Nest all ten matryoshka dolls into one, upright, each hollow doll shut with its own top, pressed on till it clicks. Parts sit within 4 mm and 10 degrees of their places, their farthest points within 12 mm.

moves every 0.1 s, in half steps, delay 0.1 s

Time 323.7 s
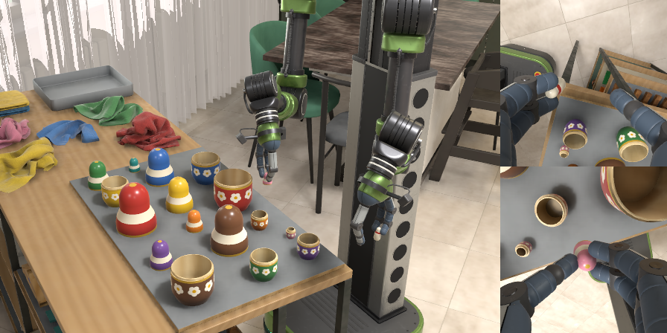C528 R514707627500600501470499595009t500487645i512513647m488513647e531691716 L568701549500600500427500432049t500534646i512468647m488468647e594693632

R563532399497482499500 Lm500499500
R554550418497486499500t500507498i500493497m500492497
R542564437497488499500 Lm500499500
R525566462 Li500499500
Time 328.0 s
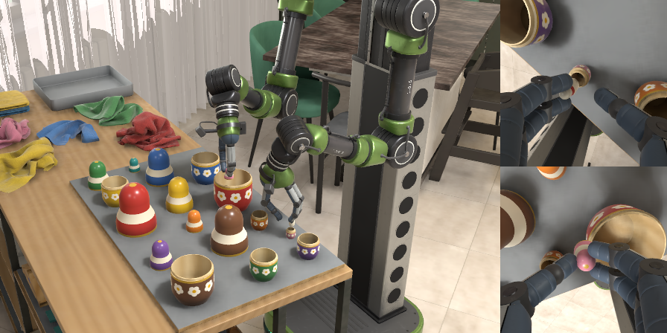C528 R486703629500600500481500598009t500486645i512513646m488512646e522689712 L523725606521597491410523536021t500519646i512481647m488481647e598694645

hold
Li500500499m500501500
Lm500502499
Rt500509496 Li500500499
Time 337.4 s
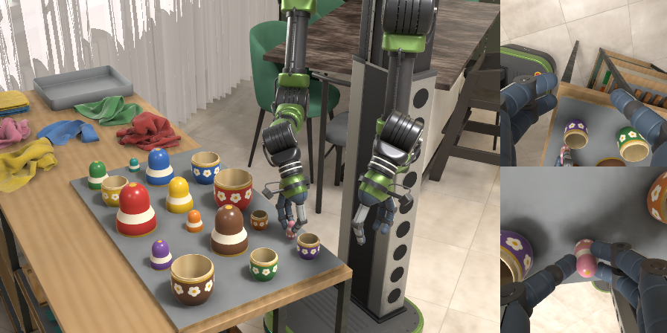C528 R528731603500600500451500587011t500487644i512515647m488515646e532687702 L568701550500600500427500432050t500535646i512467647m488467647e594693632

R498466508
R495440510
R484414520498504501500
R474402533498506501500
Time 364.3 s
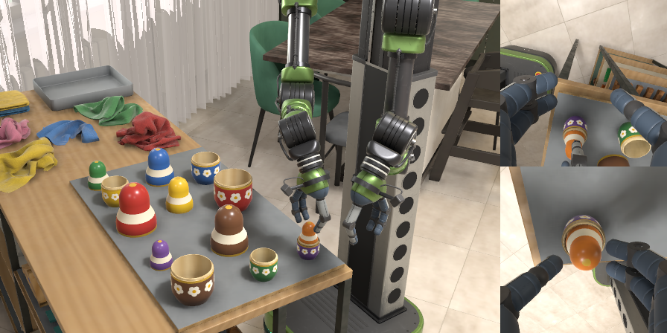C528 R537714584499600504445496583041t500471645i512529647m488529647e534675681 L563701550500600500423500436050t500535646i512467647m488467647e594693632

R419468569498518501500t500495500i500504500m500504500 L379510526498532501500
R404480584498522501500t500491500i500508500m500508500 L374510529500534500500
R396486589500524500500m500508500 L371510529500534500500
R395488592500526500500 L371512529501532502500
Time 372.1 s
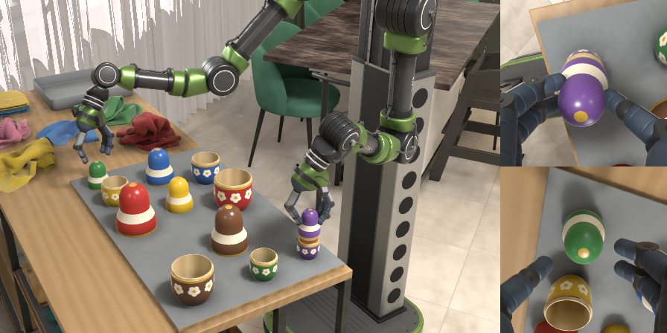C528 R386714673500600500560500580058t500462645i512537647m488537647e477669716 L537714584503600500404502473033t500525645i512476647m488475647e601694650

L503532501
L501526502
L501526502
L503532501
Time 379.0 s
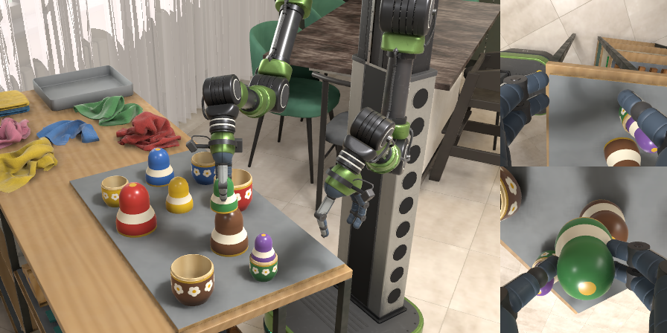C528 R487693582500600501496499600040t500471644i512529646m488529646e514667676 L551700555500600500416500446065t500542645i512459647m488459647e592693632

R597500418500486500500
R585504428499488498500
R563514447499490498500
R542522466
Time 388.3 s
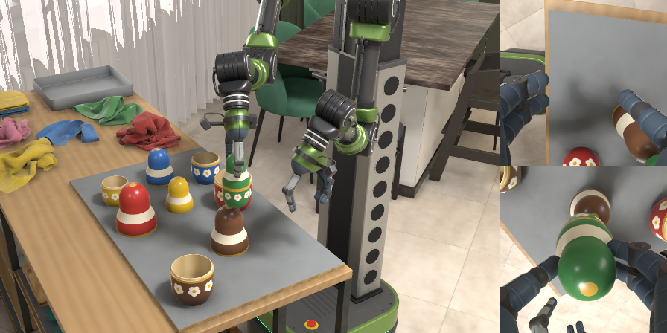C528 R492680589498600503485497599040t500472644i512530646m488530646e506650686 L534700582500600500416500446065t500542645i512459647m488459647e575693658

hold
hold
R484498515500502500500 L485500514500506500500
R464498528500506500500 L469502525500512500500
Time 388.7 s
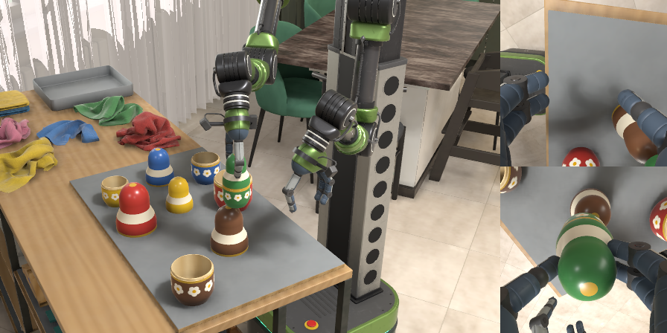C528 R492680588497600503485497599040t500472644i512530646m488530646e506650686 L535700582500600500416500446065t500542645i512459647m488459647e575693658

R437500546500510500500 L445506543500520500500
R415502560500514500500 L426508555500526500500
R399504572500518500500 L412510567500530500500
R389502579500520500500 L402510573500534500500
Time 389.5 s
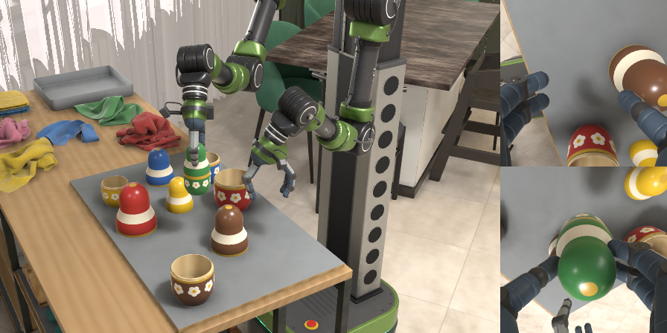C528 R464681607498600503502497600040t500472644i512530647m488530646e494660697 L510703599500600500404500474066t500542645i512459647m488459647e573693661

R384504582500522500500 L395512577501534502500
R383504581500522500500 L395512577501534502500
R384502582500522500500 L395512577501532502500
R386502581500522500500 L395512577501530502500
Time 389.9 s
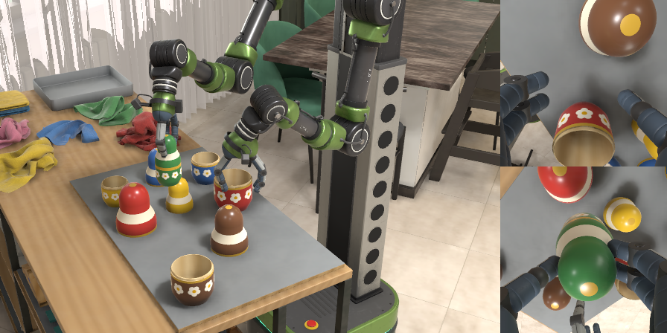C528 R444682620499600503514498599040t500472644i512530647m488530646e486664704 L492706612500600500400500494066t500542645i512459647m488459647e568692661

R386502581500522500500 L396510579498530501500
R386504581500522500500 L396512579498528501500
R386510581500522500500 L396512579501526502500
R391520578500522500500 L397512576501524502500
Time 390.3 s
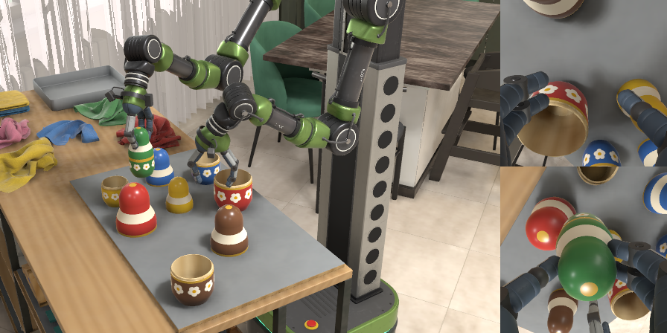C528 R425683634500600503527498596040t500472644i512530647m488530646e478664710 L474708625501600499401501512066t500542645i512459647m488459647e560691660

R405534566500518500500 L402510573501524502500
R423548554501514502500 L410510568501520502500
R450556537501510502500 L428508554501516502500
R472554523 L448506541501512502500
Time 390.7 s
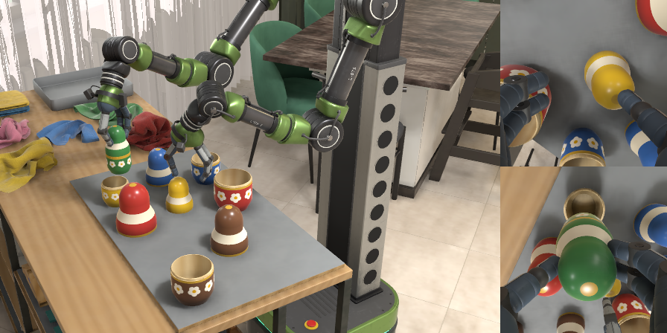C528 R407688645501600503538497593040t500472644i512530647m488530646e472664716 L457710637501600500403501526066t500542645i512459647m488459647e549688660

R489536509 L470502524
R498516504
L498498504
hold
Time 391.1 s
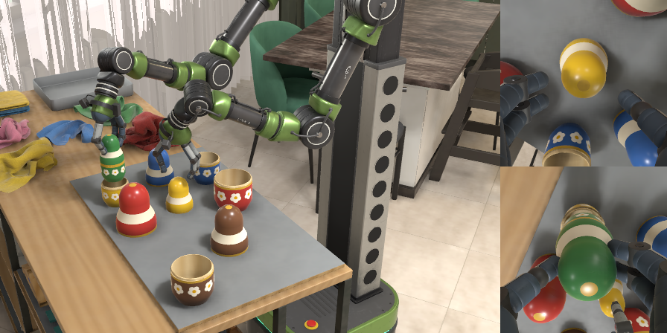C528 R403696648500600503540497592040t500472644i512530647m488530646e471666718 L450711642500600500405500531066t500542645i512459647m488459647e544686660

hold
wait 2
R504498500 L504498500
hold
hold
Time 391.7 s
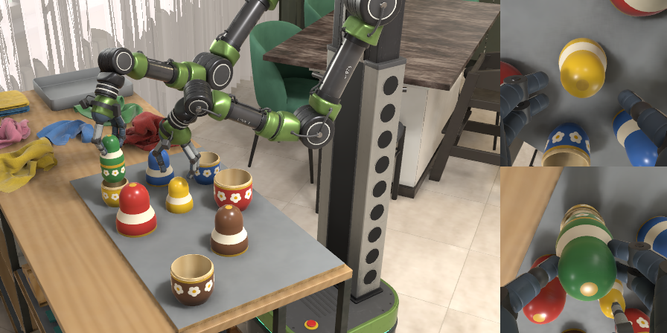C528 R403696648500600503540497592040t500472644i512530647m488530646e471666718 L450711642500600500405500531066t500542645i512459647m488459647e544686660

hold
hold
R503518501t500526491i500477493m500476493 L501518502
R501542502499500498500t500527490i500476493 L501536502
R503568501 L503558501
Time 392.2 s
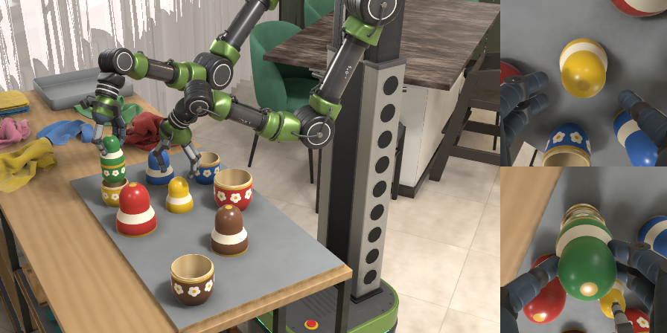C528 R404696648500600503540497592040t500472644i512530647m488530646e472666718 L450711642500600500405500531066t500542645i512459647m488459647e545686660

R501580502 L503568501
R501576502 L503564501
R501562502t500521493i500482495m500481495 L503552501t500496500i500504500m500504500
R503538501t500507498i500494499m500494499 L501532502498500501500t500495500i500505500m500505500
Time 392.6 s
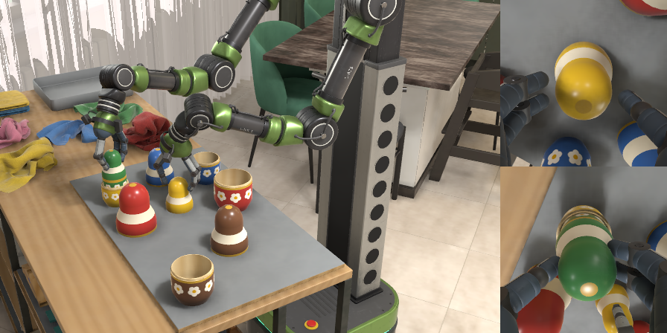C528 R404707648501600503540497592040t500472644i512530646m488530646e473668720 L450721642500600500405500531066t500542645i512459647m488459647e547687661

R503518501t500499500i500501500m500501500 L500516500t500495500i500505500
Rt500498500i500502500m500502500 L501506502t500495500i500505500m500505500
R501496502t500497500i500503500m500503500 L503502501t500495500i500505500m500505500
R501490502t500497500i500504500m500504500 L503502501t500495500i500505500m500505500
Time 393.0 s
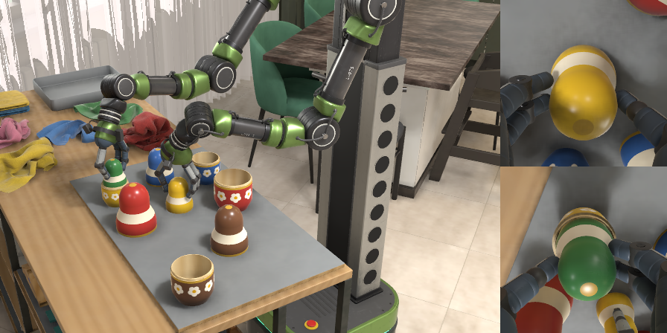C528 R404714648501600503540497592044t500470644i512532647m488532647e474669721 L450727642500600500405500531056t500537645i512464647m488464647e548688661

R501482502t500493501i500506500m500505500 Lt500501500i500501500m500501500
R501466502i500504500m500504500 L501496502t500489498i500508499m500508499
R500450504t500495501m500502500 L501490502t500477494i500517496m500517496
R492444517500502500500 L498468501t500468489i500524493m500524493
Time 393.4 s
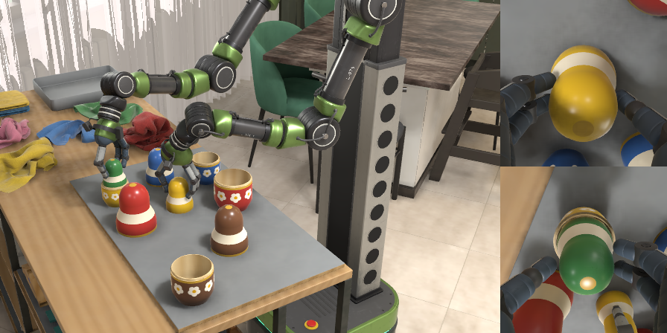C528 R404712648501600502540497592055t500464644i512536647m488536647e474669720 L450727642500600500405500531052t500535645i512466647m488466647e548688661

R484448534500504500500t500499501 L497446502m500524493
R468462561500508500500 L489426502500498500500i500525493m500526493
R457474585498510501500t500496500i500504500m500504500 L483418504
R446486604498512501500t500488500i500512500m500513500 L473414506
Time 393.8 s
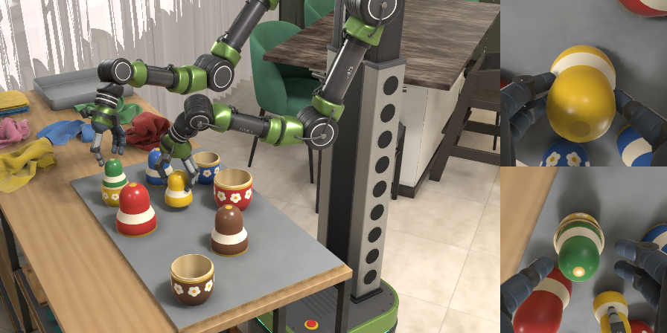C528 R402704651501600502541498591057t500462645i512537647m488537647e472668722 L449722642500600500405500531048t500532645i512467646m488467647e546687661

R440490613498514501500t500485500i500515500m500516500 L462414508500498500500
R437494617500514500500 L451418508500496500500
R437494617500516500500t500493500 L440424510500494500500
R437494617498516501500i500503500m500502500 L428430511
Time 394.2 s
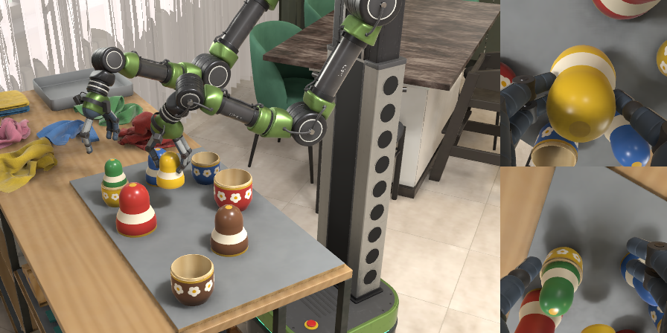C528 R392702668500600501548499588081t500450646i512548647m488549647e469671730 L444707643500600500404500529048t500532645i512467646m488467647e538683659

R439494616498516501500 L422436512500494500500
R443494611498514501500 L413442513500494500500
R447496601500512500500 L407448515500492500500
R458496582500510500500 L402454514500492500500
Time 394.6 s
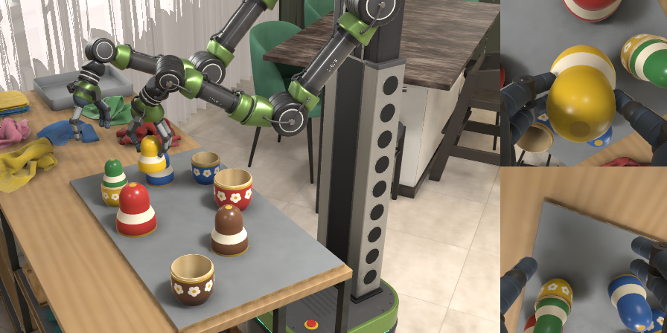C528 R380701690500600500556500583089t500446646i512553647m488553647e465671739 L430695645500600500403500526048t500532645i512467646m488467647e524674658

R468496561500508500500 L399462513500492500500
R483496537 L406472513499492503500
L418482510499494503500
L441498508499496503500
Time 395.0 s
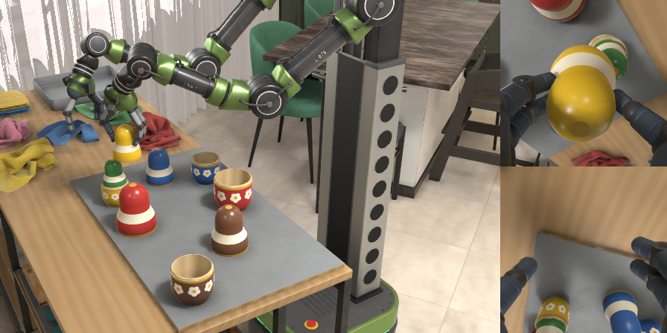C528 R373701702500600500560500580089t500446646i512553647m488553647e462670743 L412689647501600500402501521048t500532645i512467646m488467647e510661658

L463512505
L482514502499498503500
hold
hold
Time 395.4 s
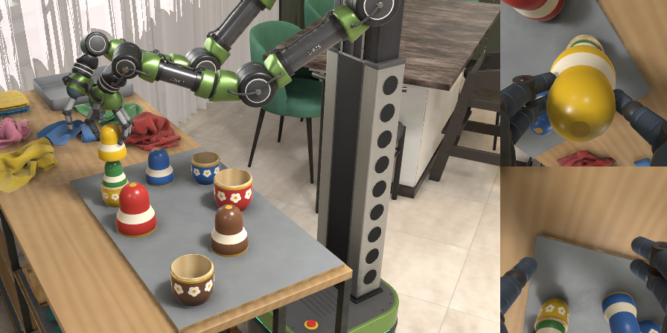C528 R373701702500600500561500580089t500446646i512553647m488553647e462670744 L404690649500600500402501519048t500532645i512467646m488467647e504654659

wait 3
L504498500
R503496498
L506498498
hold
hold
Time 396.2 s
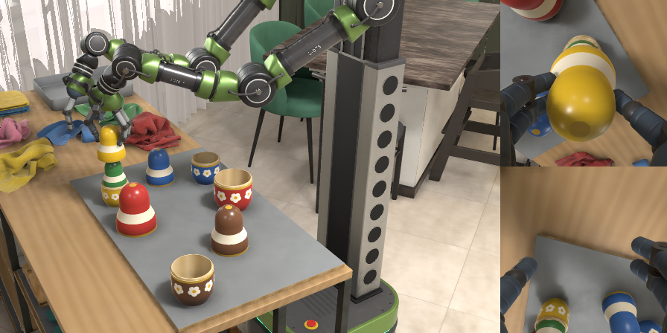C528 R373701702500600500561500580089t500446646i512553647m488553647e462670744 L403690649500600500402500519048t500532645i512467646m488467647e505654659

hold
L502514499501500497500
L502530499
L502550499501500497500
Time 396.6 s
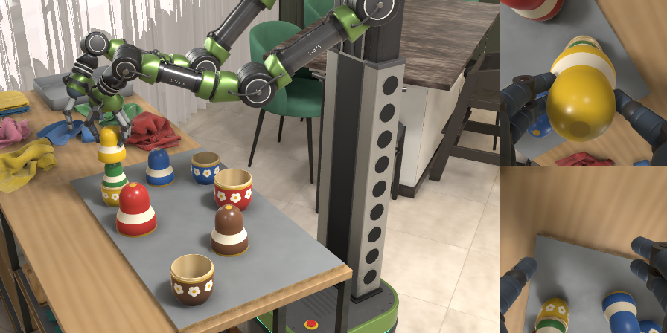C528 R373701702500600500561500580089t500446646i512553647m488553647e462670744 L404691648500600500402500519048t500532645i512467646m488467647e505654659

L503564498
L504572500
L504572500
L504560500500500500500
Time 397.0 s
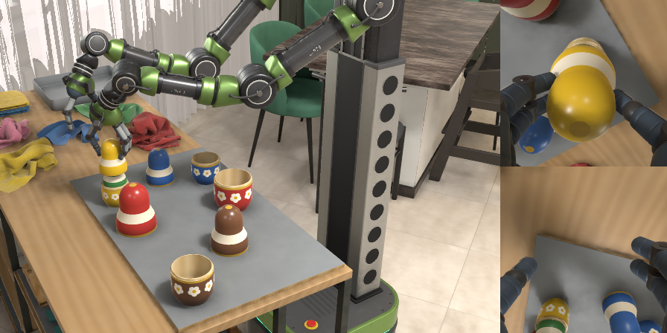C528 R373701702500600500561500580089t500446646i512553647m488553647e462670744 L403702648502600500402502519048t500532645i512467646m488467647e505655659

L504548500
L504536500
L504528500
L503524501
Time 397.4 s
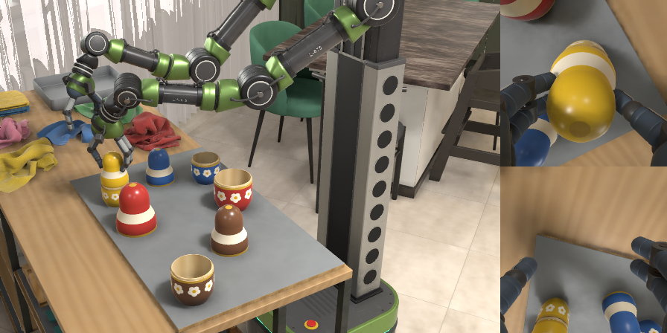C528 R373701702500600500561500580089t500446646i512553647m488553647e462670744 L404711648502600500402502519048t500532645i512467646m488467647e506656659

L504526500
L504532500
L504538500
L506540498
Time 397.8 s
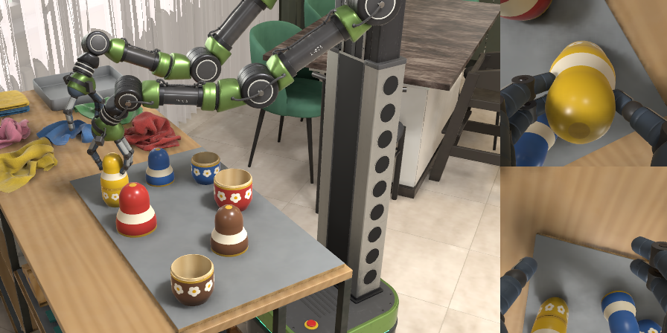C528 R374700702500600500561500580089t500446646i512553647m488553647e462670743 L403712648501600500402501519048t500532644i512467646m488466646e505655659

R498502497500502500500 L506536498
L508520497
L511504498
L524492501
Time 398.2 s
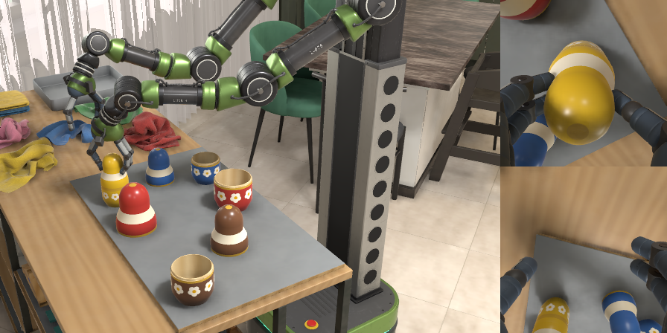C528 R374700702500600500561500579089t500446646i512553647m488553647e462670743 L403712649501600500402501519048t500531644i512466646m488466646e505654659

L545478507
L576466510500502500500
L600452511
L620450508
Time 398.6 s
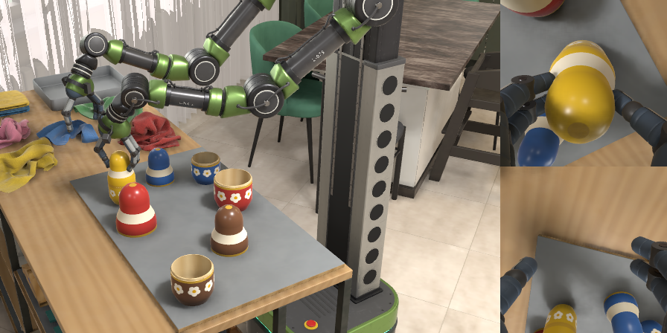C528 R373701702501600500561500579089t500446646i512553647m488553647e462671743 L408710649502600500402502519048t500531644i512466646m488466647e511662660

L629448507500502500500
L629448514
L625448524501506497500
L620448542501510497500
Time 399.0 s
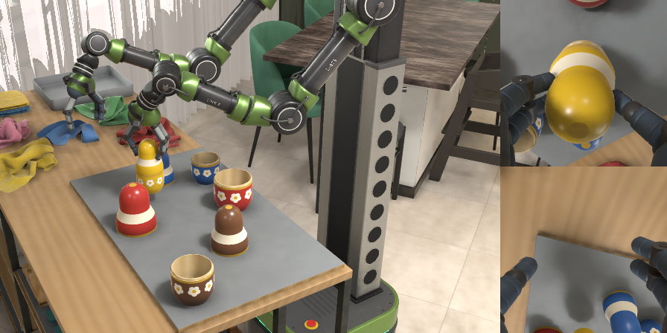C528 R373701702500600500561500579089t500446646i512553647m488553647e462671743 L431701651501600500402501520048t500531644i512466646m488466647e526676661

L613448560501514497500
L602448580502518499500
L590448592502522499500
L581452600501524497500
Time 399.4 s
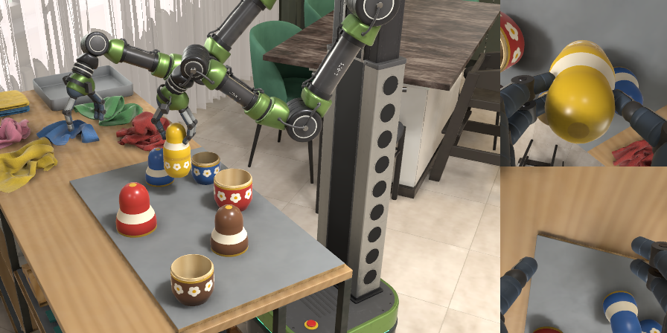C528 R373701702500600500561500579089t500446646i512553647m488553647e462670743 L449693661501600500404501528048t500531644i512466646m488466647e537683665

L576458599499526498500
L567474588499524498500
L558490572502520499500
L543512548502514499500
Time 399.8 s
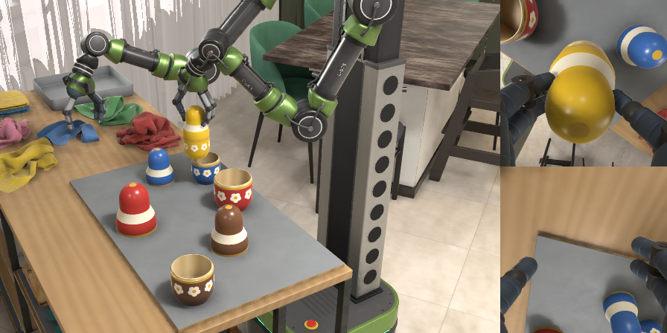C528 R373701702500600500561500579089t500446646i512553647m488553647e462670743 L461687677501600499409501541048t500531644i512466646m488466647e543686670

L530524528502508499500
L518524512
hold
hold
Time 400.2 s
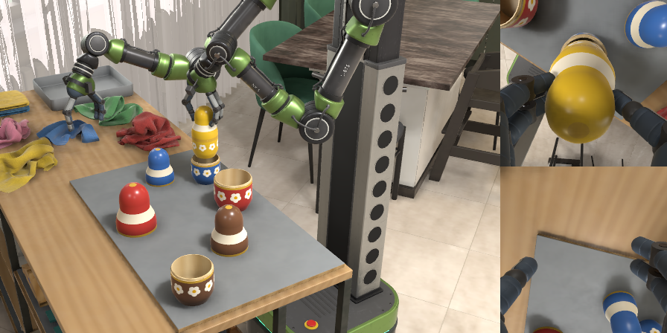C528 R373701702500600500561500579089t500446646i512553647m488553647e462670743 L466690682502600499411502546048t500531644i512466646m488466647e548688672

hold
hold
L502512499
L502530499502502499500
L502552499
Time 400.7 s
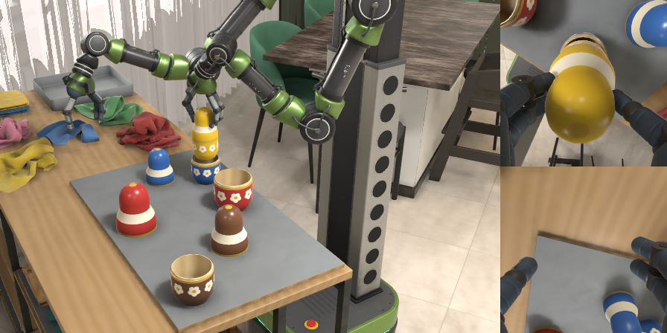C528 R373701702500600500561500579089t500446646i512553647m488553647e462670743 L466692682502600500411502546048t500531644i512466646m488466647e549688672

L502566499
L504572500
L504570500
L504560500
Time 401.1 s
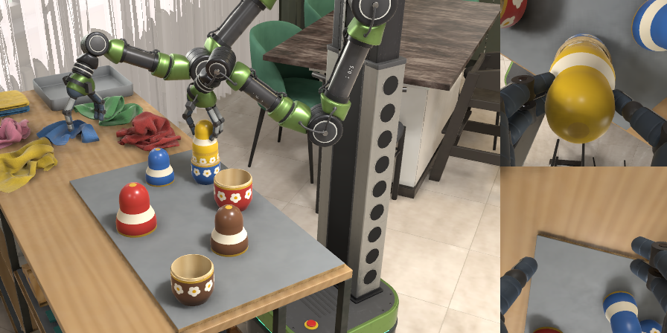C528 R373701702500600500561500579089t500446646i512553647m488553647e462670743 L466703682503600500412502547048t500531644i512466646m488466647e554690672

L503546501t500478494i500519496m500520496
L503528501t500492498i500507499m500507499
L503514501t500501500i500499500m500499500
Lt500502500i500498500m500498500
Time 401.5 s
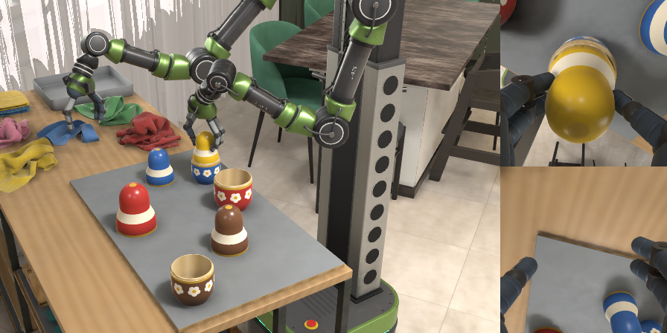C528 R373701702500600500561500579089t500446646i512553647m488553647e462670743 L466711682502600500412502547050t500532644i512466646m488465647e558691672

L503496501t500503500i500497500m500497500
L502492499t500503500i500496500m500496500
L502484499t500508501i500494500m500494500
L499466498i500496500m500496500
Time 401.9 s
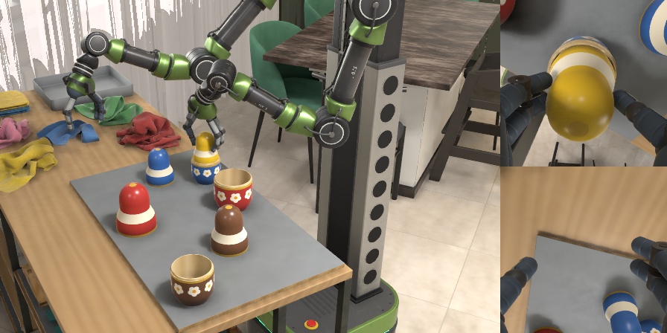C528 R373701702500600500561500579089t500446646i512553647m488553647e462670743 L466710682502600500412502547057t500536644i512462646m488462647e559691672

L494446499t500505501m500498500
L487432499
L478432500
L468440499
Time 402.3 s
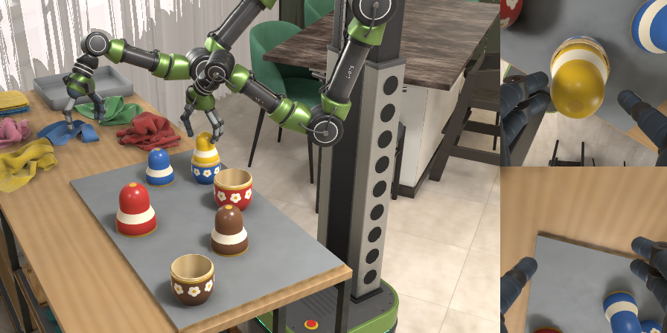C528 R373701702500600500561500579089t500446646i512553647m488553647e462670743 L464702682502600500412502547066t500542645i512459646m488459647e554690672

L457450499499502503500t500504500i500496500m500496500
L442464499
L430476498
L415492498500502500500
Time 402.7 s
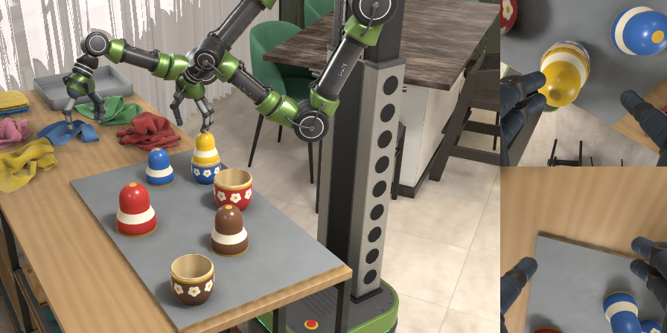C528 R373701702500600500561500579089t500446646i512553647m488553647e462670743 L456694682501600500412501547072t500545645i512456646m488456647e544687672

L407504496501502502500
L408520498499504503500
L417532497
L434546497
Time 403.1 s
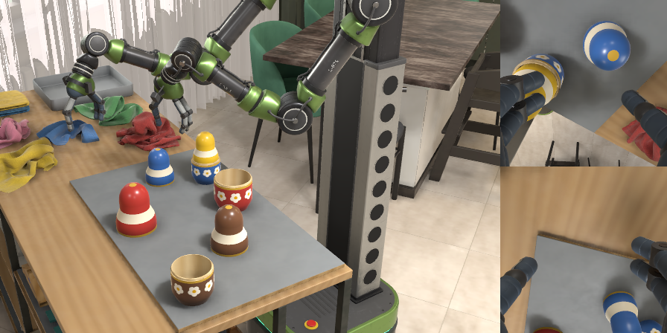C528 R373701702500600500561500579089t500446646i512553647m488553647e462670743 L440695682501600500413501549073t500546645i512456646m488455647e533681672

L448556498499502503500
L468560499
L483556499
L494538499
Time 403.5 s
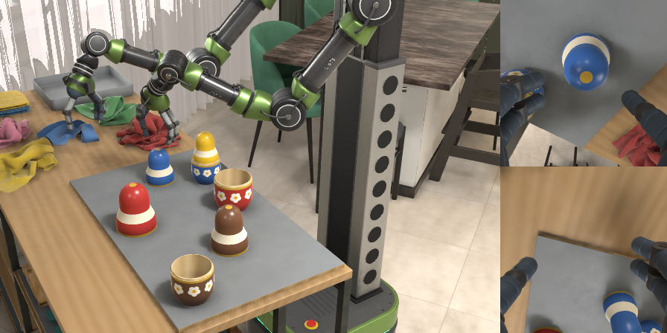C528 R373701702500600500561500579089t500446646i512553647m488553647e462670743 L431705681501600500413501550073t500546645i512456646m488455647e528678672

hold
hold
hold
hold
L503518501
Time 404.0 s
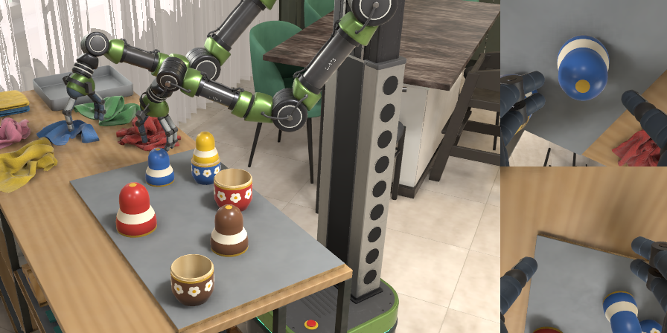C528 R373701702500600500561500579089t500446646i512553647m488553647e462670743 L431708681500600500413500550073t500546645i512456646m488455647e529678672

L503540501
L506564501
L504576500
L504572500501500502500
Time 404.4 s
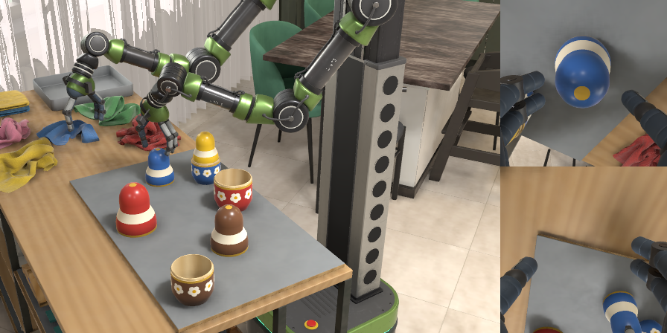C528 R373701702500600500561500579089t500446646i512553647m488553647e462670743 L431714682500600500413501550073t500546645i512456646m488455647e530679672

L502556499t500495500i500505500m500504500
L502536499m500505500
Lt500495500i500505500
L503506501t500495500i500505500m500505500
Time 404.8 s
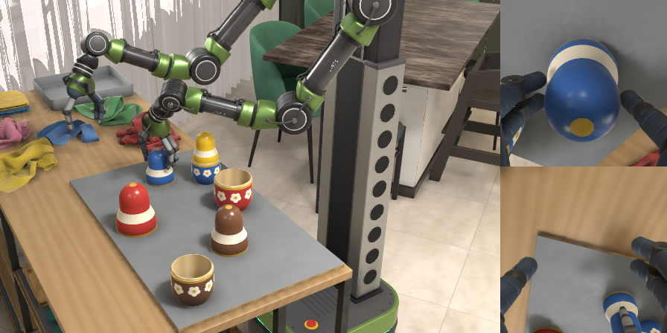C528 R373701702500600500561500579089t500446646i512553647m488553647e462670743 L431724682500600500413500550070t500544645i512457646m488457647e532680672

L503502501t500495500i500505500m500505500
L504502500t500495500i500505500m500505500
Lt500500501i500501500m500501500
L503498498t500488498i500509499m500508499
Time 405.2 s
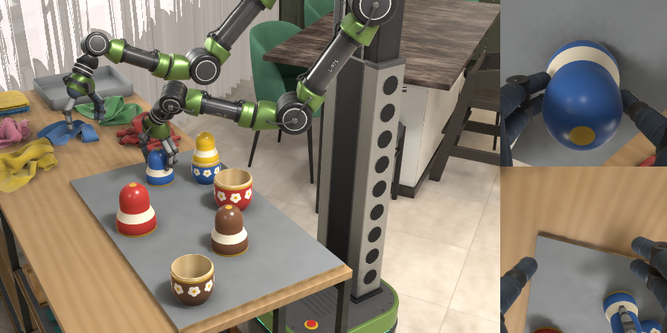C528 R373701702500600500561500579089t500446646i512553647m488553647e462670743 L431726682500600500413500550060t500539645i512462646m488462647e532681672

L502488499t500476494i500518497m500518497
L503466501t500467489i500525494m500525494
L504438500t500469490
L510412501t500469491i500527494m500527494
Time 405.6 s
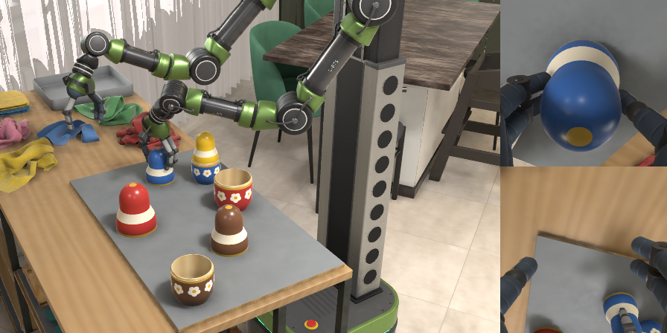C528 R373701702500600500561500579089t500446646i512553647m488553647e462670743 L431724682500600500413500550056t500536644i512462646m488462647e532680672

L516394499t500470491i500528494
L523388499
L531390499
L538400499
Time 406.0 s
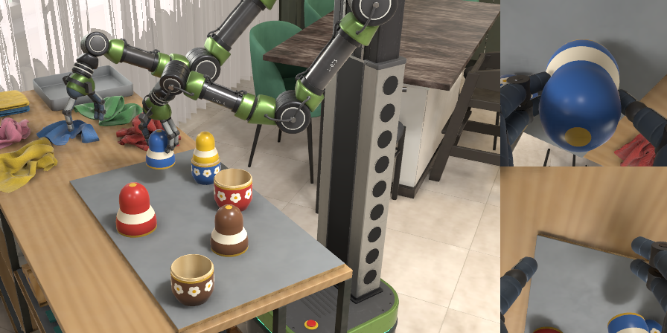C528 R373701702500600500561500579089t500446646i512553647m488553647e462670743 L433708682499600500413499550056t500535644i512462646m488462647e531680672

L546410501502502499500
L553420501
L560428501
L569438500499502498500
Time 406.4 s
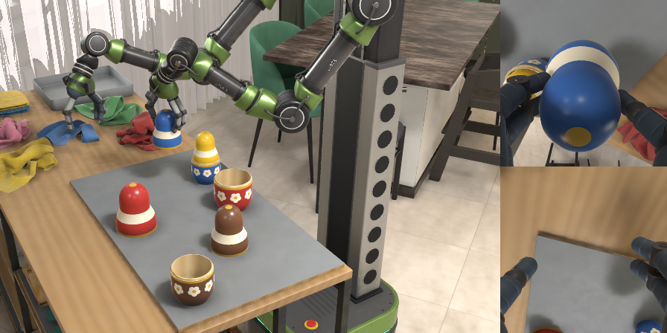C528 R373701702500600500561500579089t500446646i512553647m488553647e462670743 L439692682499600501414499550056t500535644i512462646m488463647e530679672

L575448502
L582458502499502498500
L587466501
L585478499
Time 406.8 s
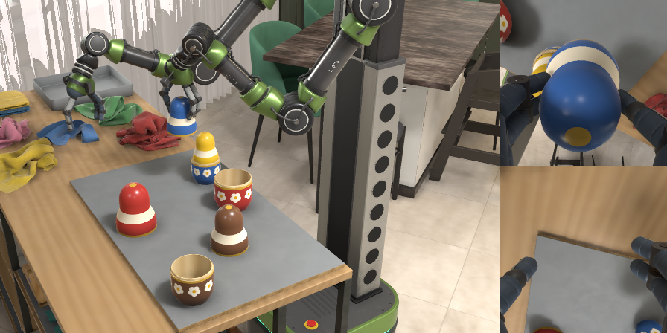C528 R373701702500600500561500579089t500446646i512553647m488553647e462670743 L449684682500600500414500551056t500535644i512462646m488463647e534682672

L578488499500502500500
L559506500
L540518500
L522520500
